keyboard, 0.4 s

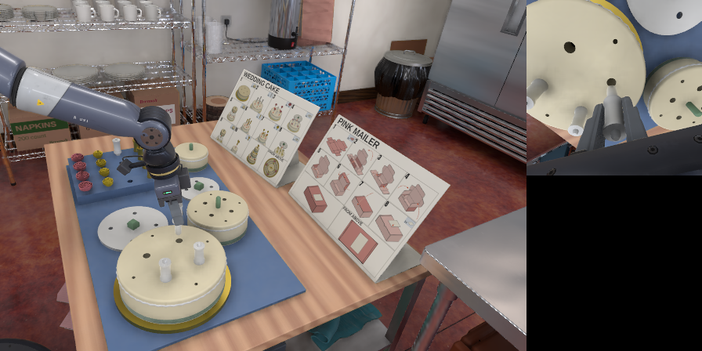R -145 564 697, 18 98 4, -22 0 98, 23. Base. Camera 1502, 5 53 84, 100 -9 0

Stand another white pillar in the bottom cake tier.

> d1 f6 x23
